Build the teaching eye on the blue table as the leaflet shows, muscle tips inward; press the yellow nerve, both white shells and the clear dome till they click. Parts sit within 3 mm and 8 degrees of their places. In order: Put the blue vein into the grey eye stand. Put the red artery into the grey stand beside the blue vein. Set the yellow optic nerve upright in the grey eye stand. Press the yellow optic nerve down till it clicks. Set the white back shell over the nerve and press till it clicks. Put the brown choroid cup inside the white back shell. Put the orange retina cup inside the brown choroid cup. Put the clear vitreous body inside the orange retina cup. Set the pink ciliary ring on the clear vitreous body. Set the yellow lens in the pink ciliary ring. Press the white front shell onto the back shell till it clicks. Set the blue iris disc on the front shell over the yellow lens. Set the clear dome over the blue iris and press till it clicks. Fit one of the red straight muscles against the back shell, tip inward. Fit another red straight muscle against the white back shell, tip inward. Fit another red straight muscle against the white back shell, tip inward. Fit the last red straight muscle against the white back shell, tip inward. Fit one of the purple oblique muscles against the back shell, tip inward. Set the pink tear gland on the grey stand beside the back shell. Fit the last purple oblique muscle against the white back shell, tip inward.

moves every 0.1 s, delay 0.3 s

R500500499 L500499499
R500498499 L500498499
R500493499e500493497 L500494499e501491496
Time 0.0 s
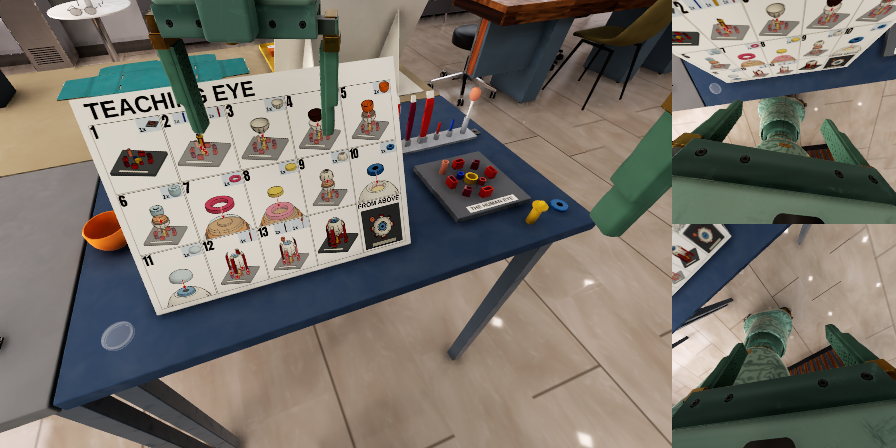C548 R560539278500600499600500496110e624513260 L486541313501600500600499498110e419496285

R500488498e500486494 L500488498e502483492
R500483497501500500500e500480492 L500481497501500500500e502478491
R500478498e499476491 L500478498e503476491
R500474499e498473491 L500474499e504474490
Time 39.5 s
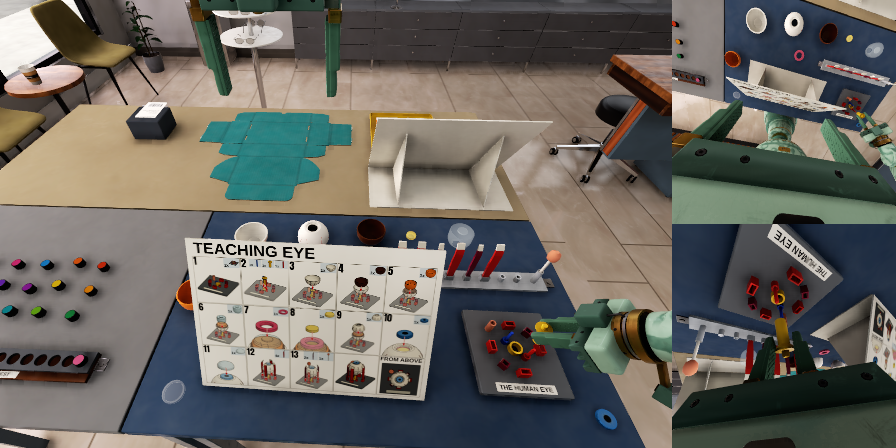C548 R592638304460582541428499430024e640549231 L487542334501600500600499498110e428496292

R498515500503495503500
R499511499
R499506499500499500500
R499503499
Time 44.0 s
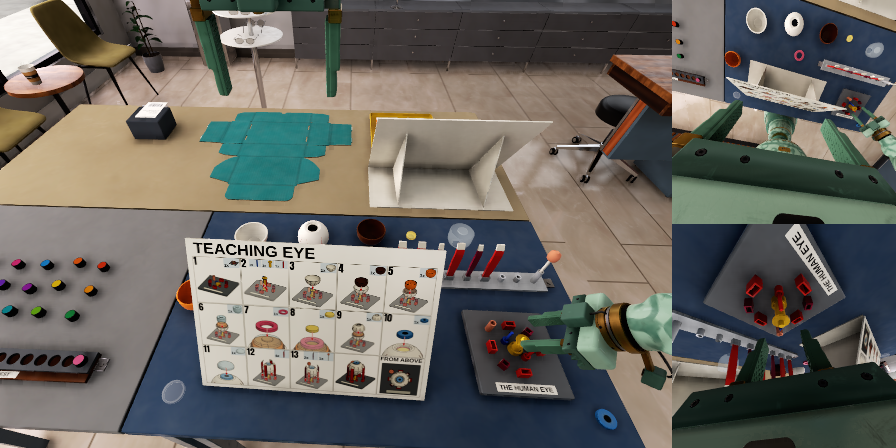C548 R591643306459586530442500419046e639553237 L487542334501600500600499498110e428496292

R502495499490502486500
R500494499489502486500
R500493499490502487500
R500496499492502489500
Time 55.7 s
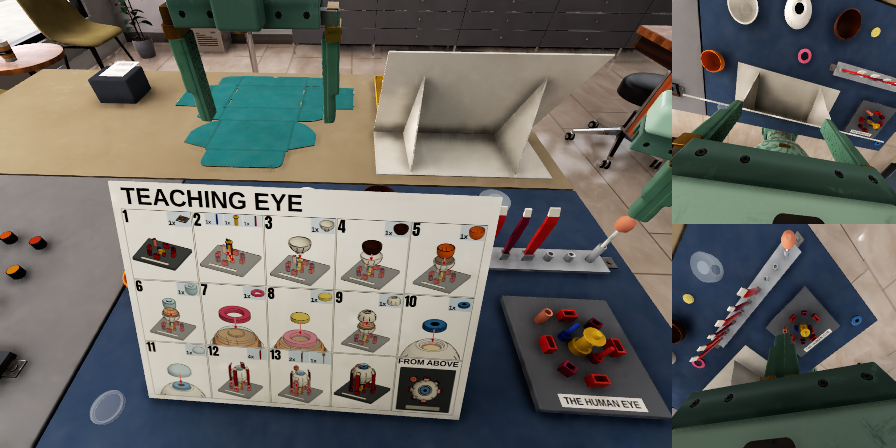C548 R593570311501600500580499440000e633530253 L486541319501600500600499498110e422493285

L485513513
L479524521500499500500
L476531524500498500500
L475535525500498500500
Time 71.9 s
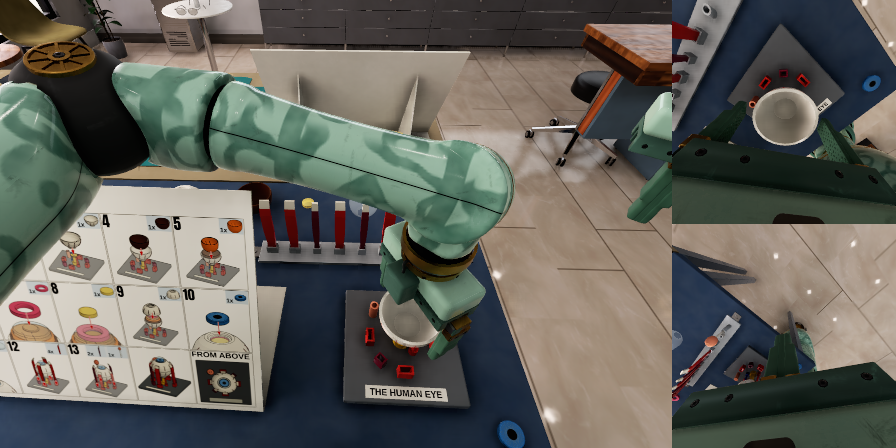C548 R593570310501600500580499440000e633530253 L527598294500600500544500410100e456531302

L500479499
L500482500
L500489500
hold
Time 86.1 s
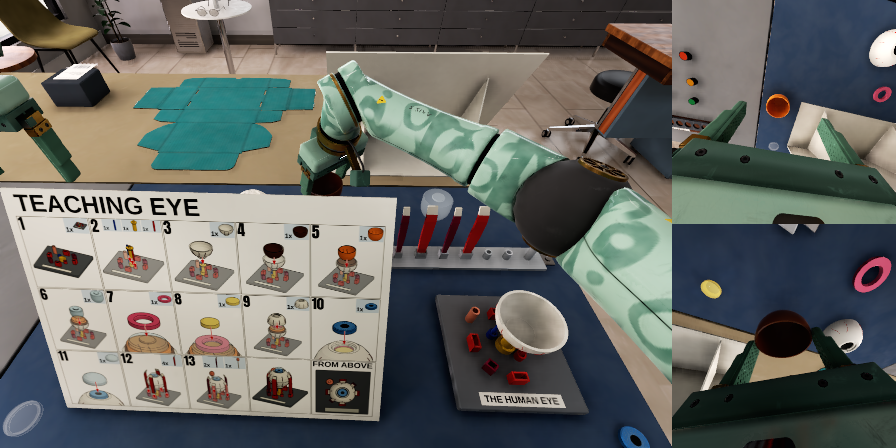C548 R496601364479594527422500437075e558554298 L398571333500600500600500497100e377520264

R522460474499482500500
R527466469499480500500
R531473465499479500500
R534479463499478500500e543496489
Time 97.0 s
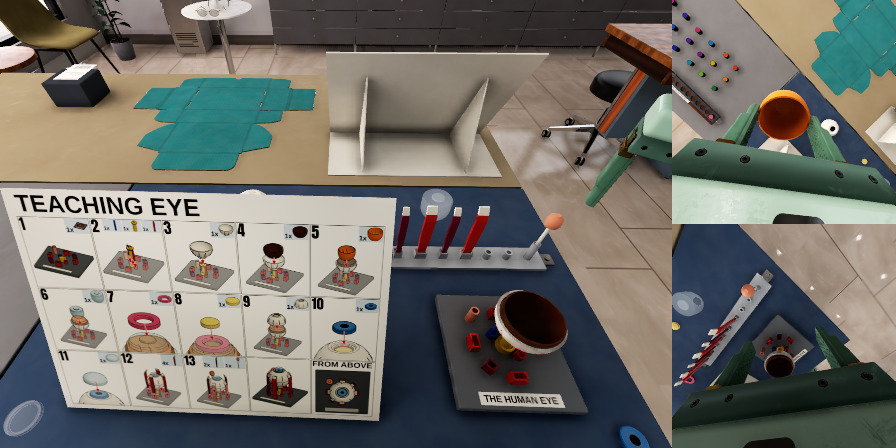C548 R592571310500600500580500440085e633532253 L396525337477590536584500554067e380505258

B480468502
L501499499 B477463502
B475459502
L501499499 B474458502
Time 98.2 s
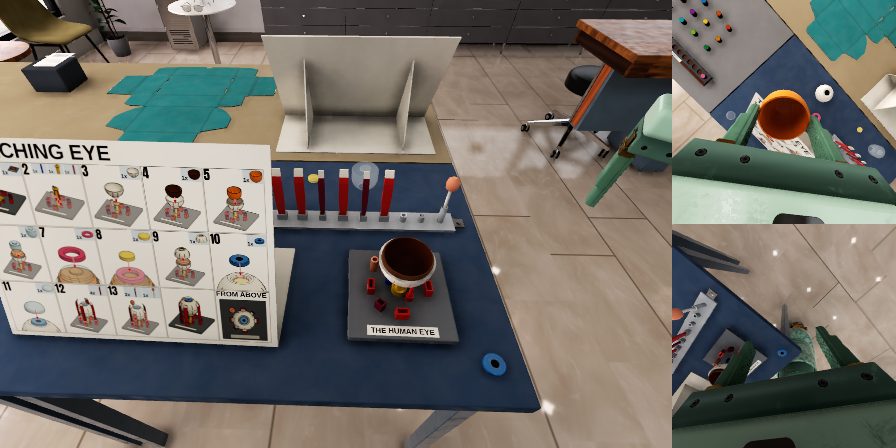C548 R592571310500600500580500440085e632532254 L396525337477590536584500554067e378505259

hold
hold
hold
hold
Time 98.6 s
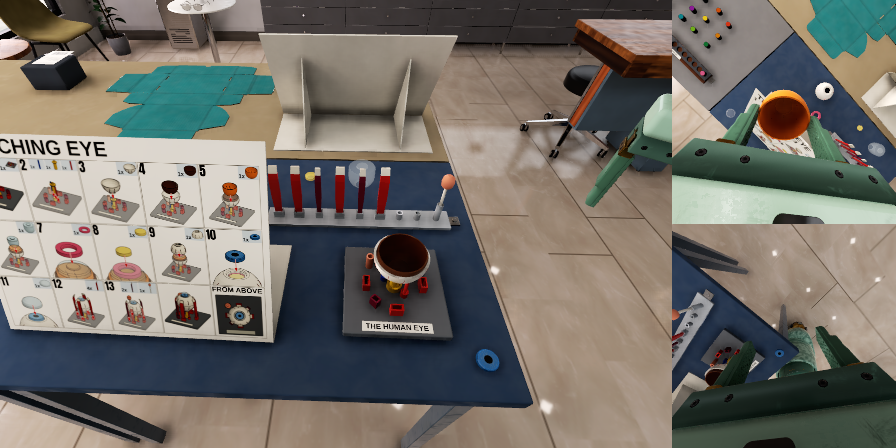C548 R592571310500600500580500440085e634532253 L396525337477591536584500554067e380505258

hold
L513497498
L529495495
L543497493499501499500
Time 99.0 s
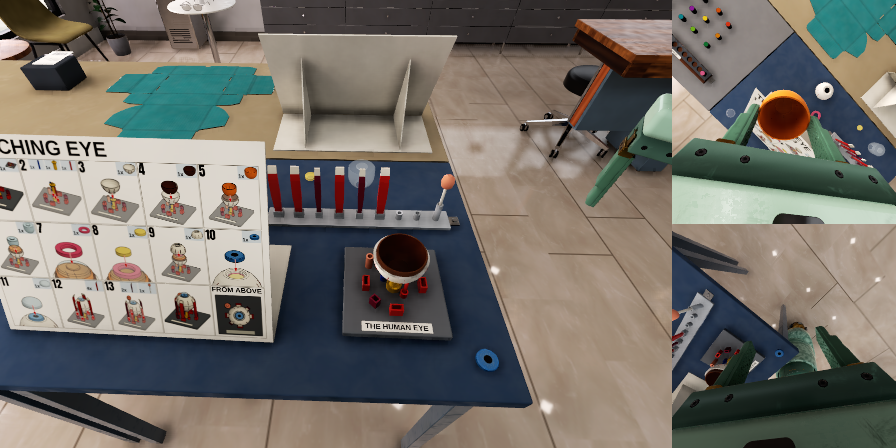C548 R592571310500600500580500440085e633532253 L396525337477590536584500554067e380505258

L551500493497503498500
L555503492496504498500
L556505491496504498500
L556506491496504497500
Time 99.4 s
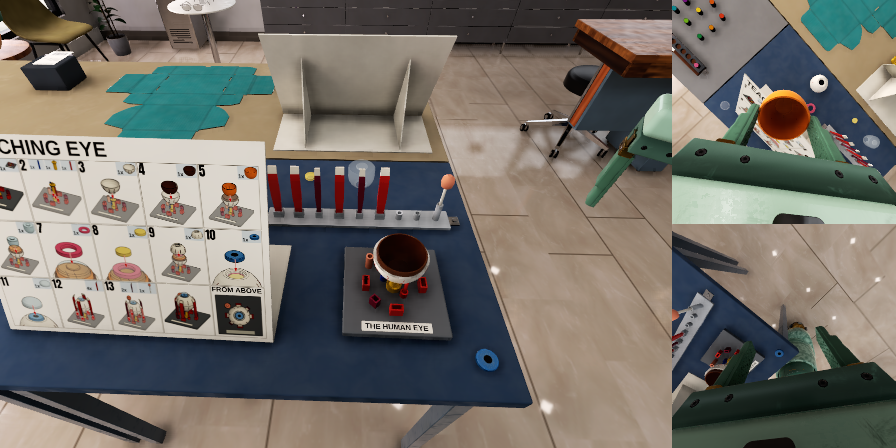C548 R592571310500600500580500440085e633532254 L410524335478591535585500553067e383502260

L556508491496504497500
L556509492496504497500
L556510492495505497500
L557511491495505496500
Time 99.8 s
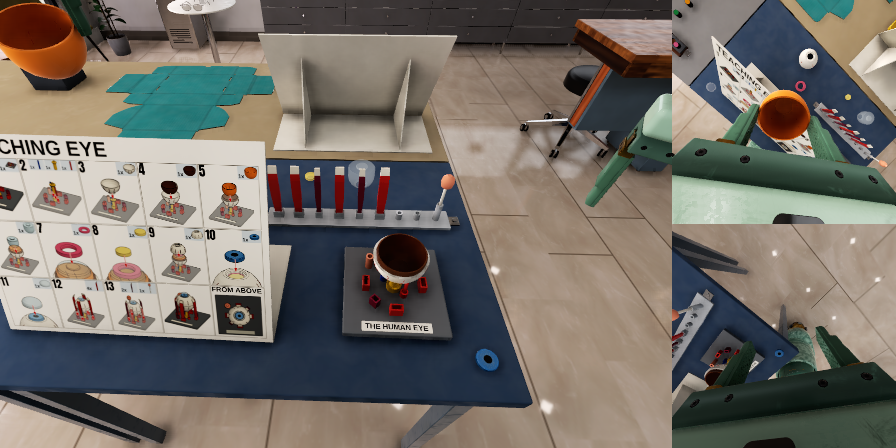C548 R592571310500600500580500440085e633532254 L434527332483594531587500549067e392494265

L556512491495505496500
L555513491494505497500
L555514491494506497500
L555516491495506497500
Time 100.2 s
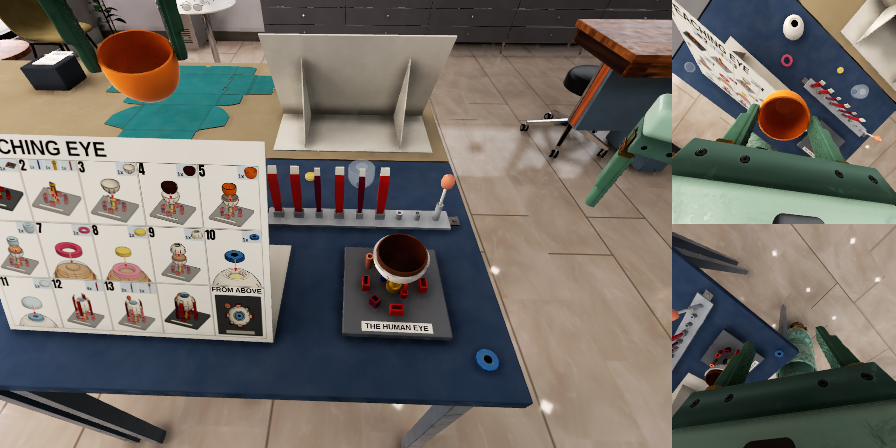C548 R592571310500600500580500440085e633532253 L457531328488596525590500543067e404489272

L554518492495505497500
L553520492494505497500
L553521492494505497500
L552524492495505497500
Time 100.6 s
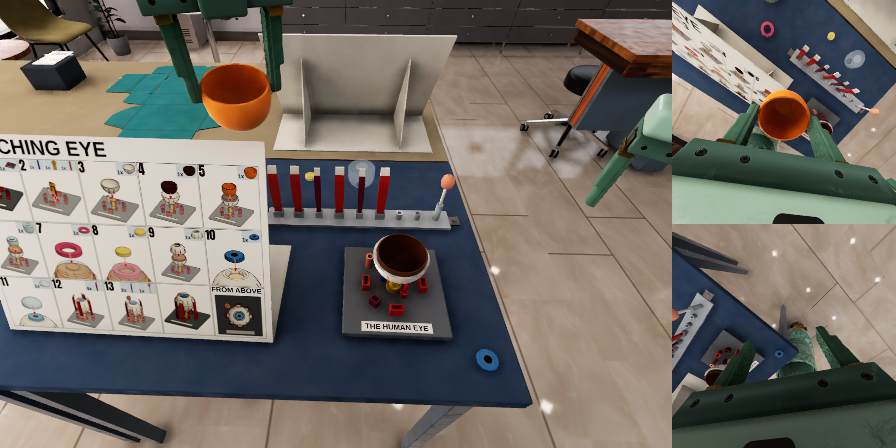C548 R592571310500600500580500440085e633532254 L484539324493598516594501535067e423488281

L549526492496505498500
L547530492496505498500
L545533493496504498500
L540538494496503498500
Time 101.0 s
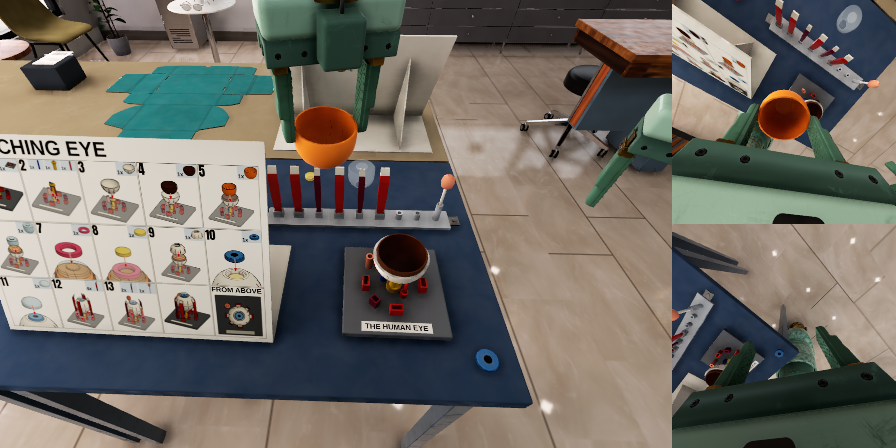C548 R592571310500600500580500440085e633532253 L503548321496600509596501529067e436491286

L535542494496503498500
L527545495497503498500
L518545497498502498500
L509536499
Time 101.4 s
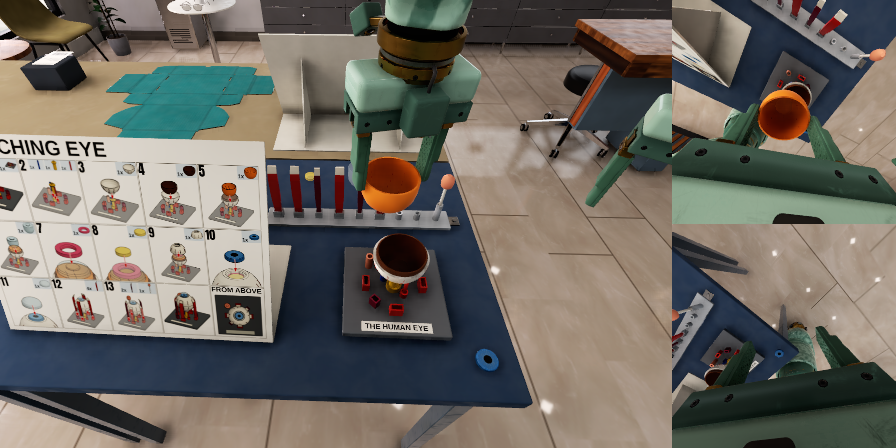C548 R592571310500600500580500440085e633532253 L521563318498600503597501524067e452500292

L503524500500501499500
L500513500
L499507500
hold
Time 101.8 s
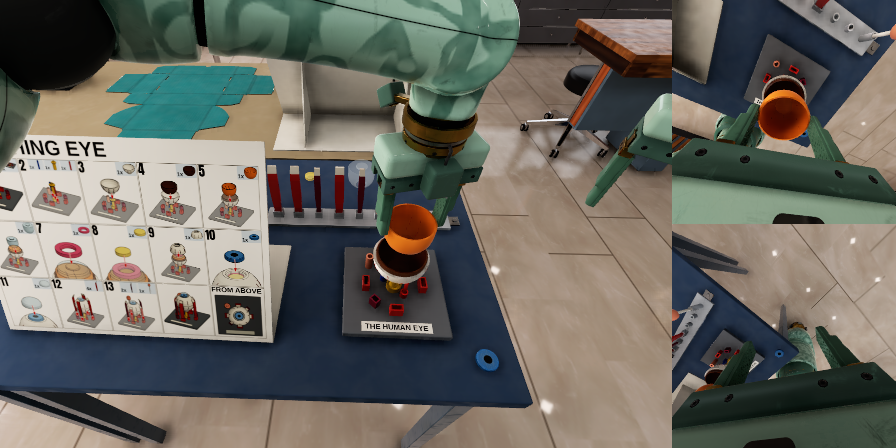C548 R592571310500600500580500440085e633532253 L528580316500600500598500521067e459511296

hold
hold
hold
hold
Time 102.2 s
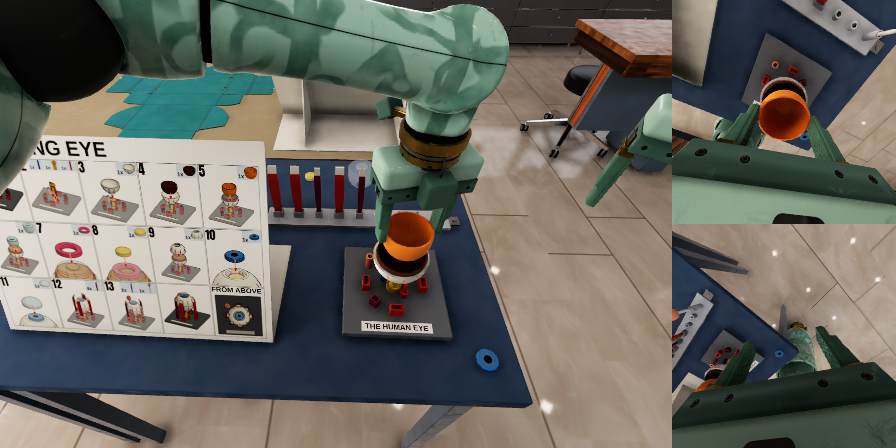C548 R592571310500600500580500440085e633532253 L528583317500600500598500521067e459514297

L500508500
L500516500
L500520499
L499518499
L499513499
L500508500
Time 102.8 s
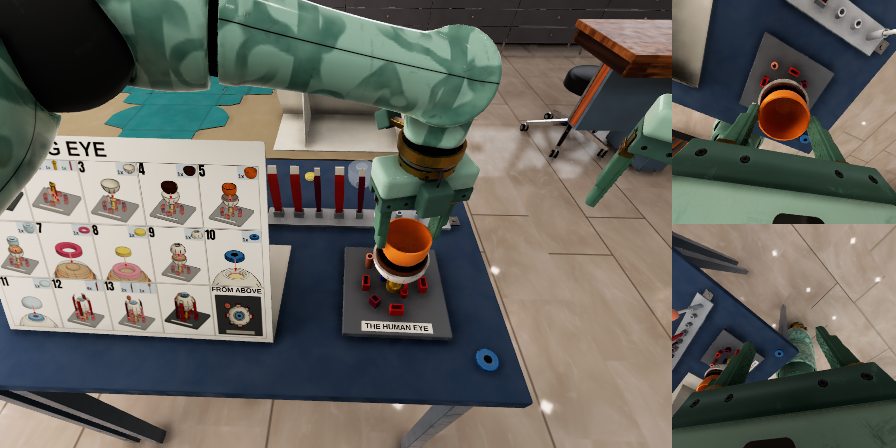C548 R592571310500600500580500440085e633532253 L528587317500600500598500521067e460516297

L500505499
L500504499
hold
L500501500
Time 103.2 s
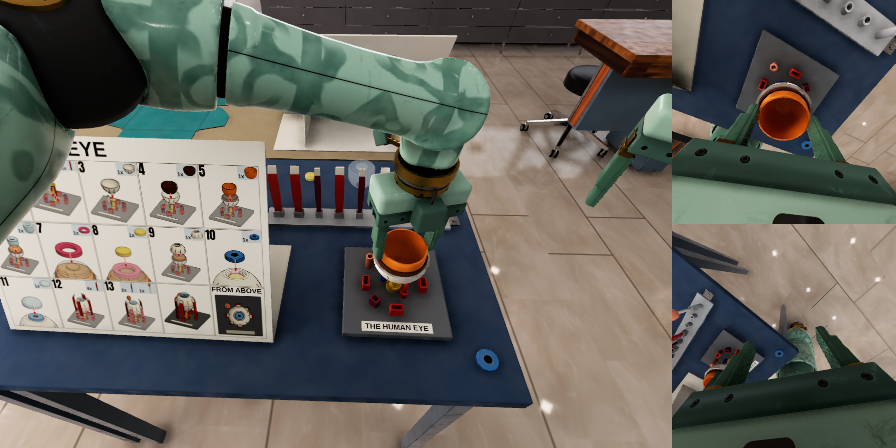C548 R592571310500600500580500440085e633532253 L528593317500600500598500521067e460519298

hold
hold
L500500500500500500510
hold
hold
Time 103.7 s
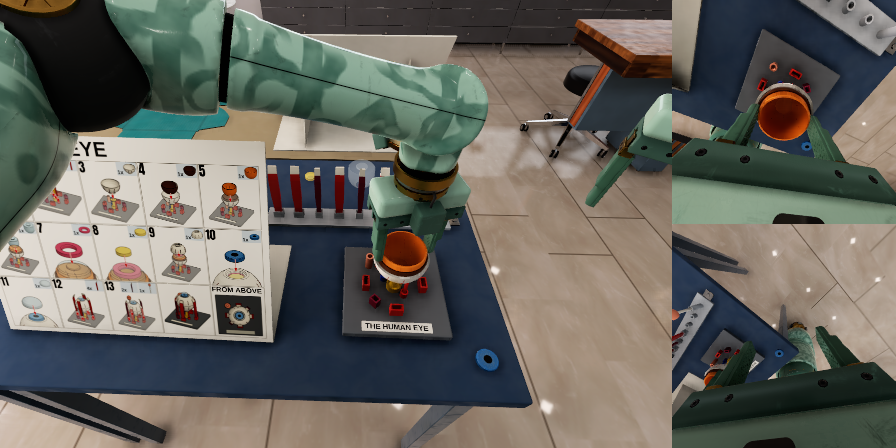C548 R592571310500600500580500440085e633532254 L528594317500600500598500521067e460520299

hold
L499494499
L499485499
L497473500
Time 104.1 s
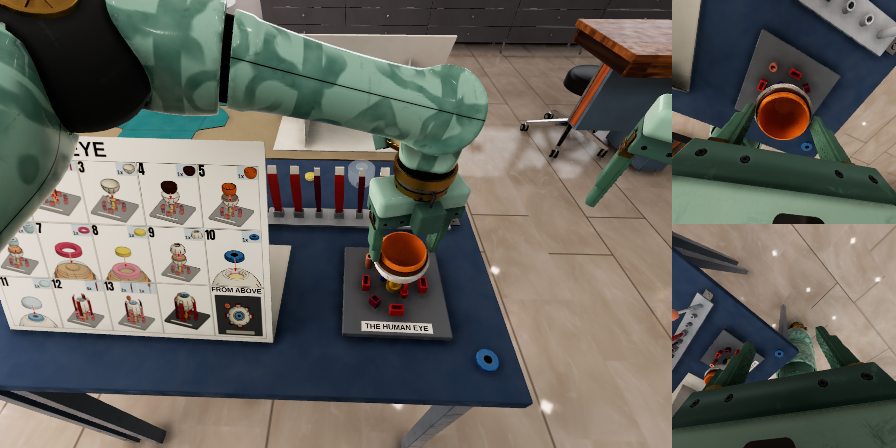C548 R592571310500600500580500440085e633532253 L528594317500600500598500521077e460520299

L493463501501500501500
L485458502502501501500
L476456503503502501500
L467459504503502501500
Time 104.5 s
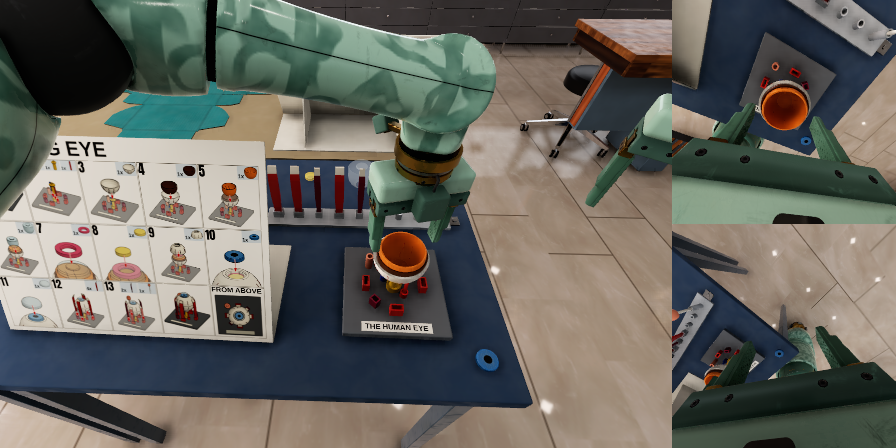C548 R592571310500600500580500440085e633532253 L527586317500600500598500521077e459516298

L462463505504502501500
L458467506504502501500
L455471507504503501500
L452475507504503502500
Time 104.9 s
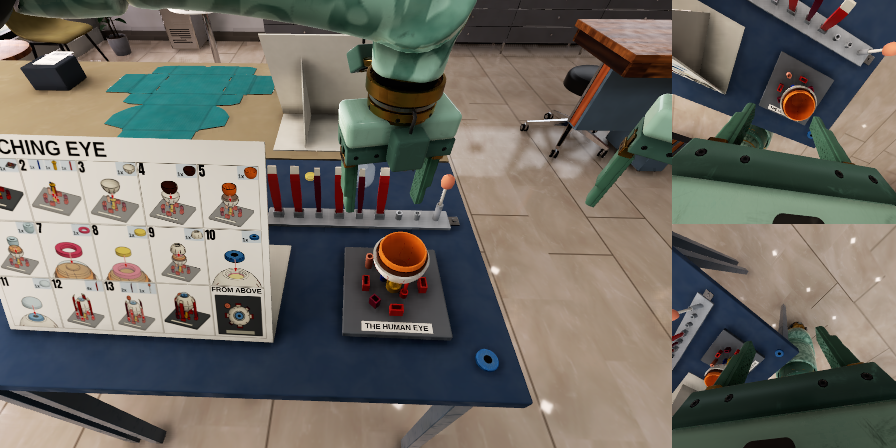C548 R592571310500600500580500440085e633532253 L516568318499600505598500518077e450505295

L451477507505503502500
L450480507505503501500
L449482507505503501500
L448484507506503501500
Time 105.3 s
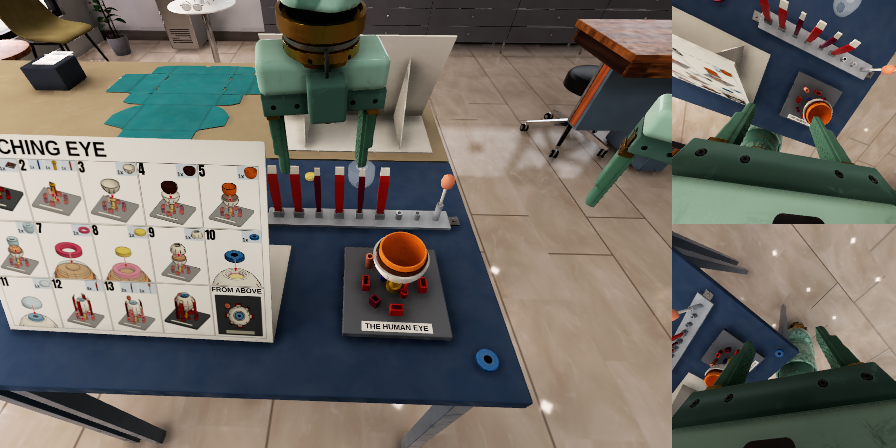C548 R592571310500600500580500440085e633532253 L497556322498599512599500514077e432498290

L448485507506503502500
L447487507506503502500
L447489507505503501500
L447490507505503501500
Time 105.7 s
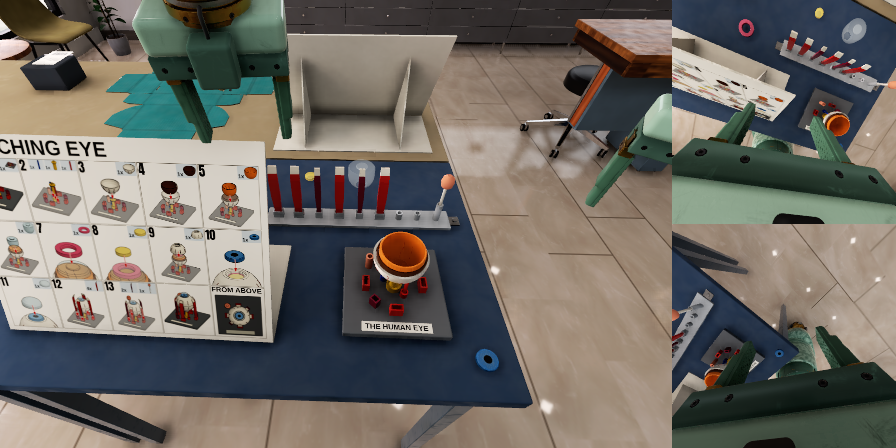C548 R592571310500600500580500440085e633532253 L475548325499598521600499509077e413496284

L447490508505502501500
L448491508505502501500
L447493507505503501500
L447494507505503501500
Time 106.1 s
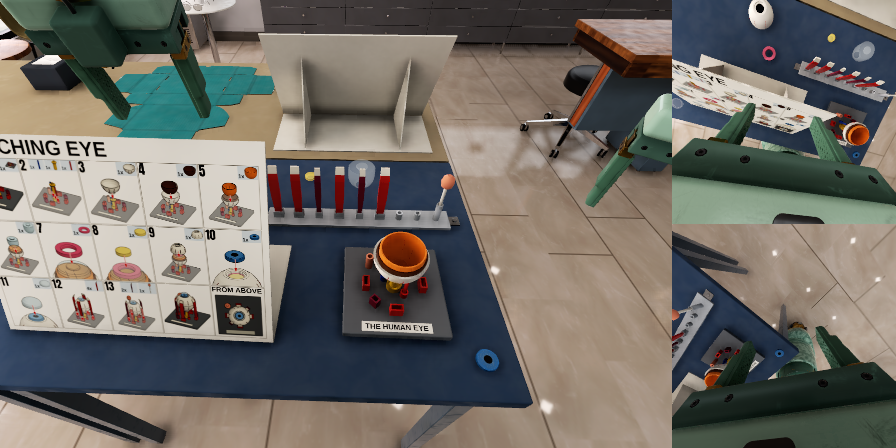C548 R592571310500600500580500440085e633532253 L453543328499596529600500505077e395501275

L447494507505502501500
L447495507504502501500
L447496507504502500500
L449498506504501500500
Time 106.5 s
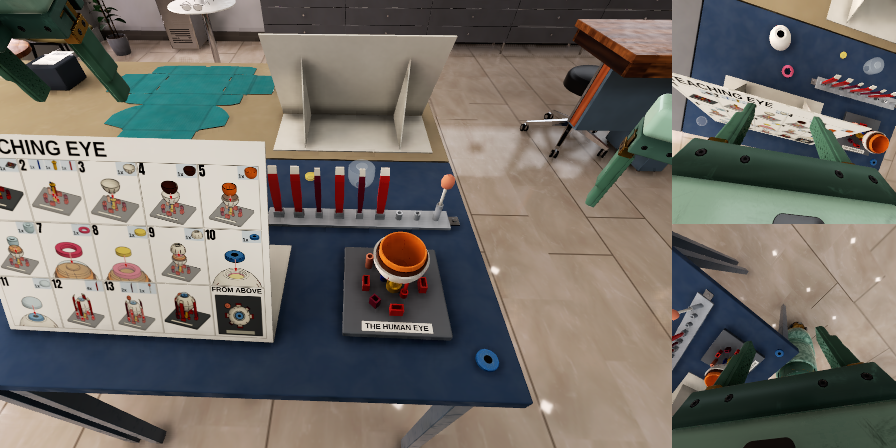C548 R592571310500600500580500440085e633532253 L431540332500593536600500501077e382509265

L452499506503501501500
L460500505502501501500
L470502503
L482503501
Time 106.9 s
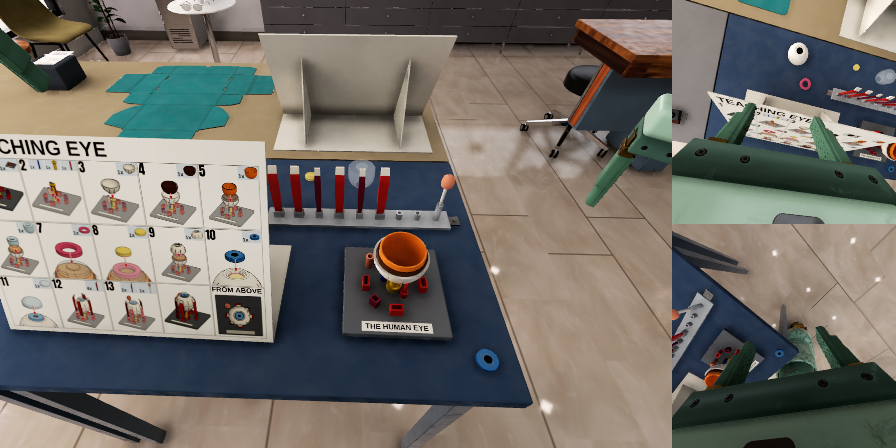C548 R592571310500600500580500440085e633532253 L408539335501591541600500498077e373518256

L492501500
hold
L501499500
hold
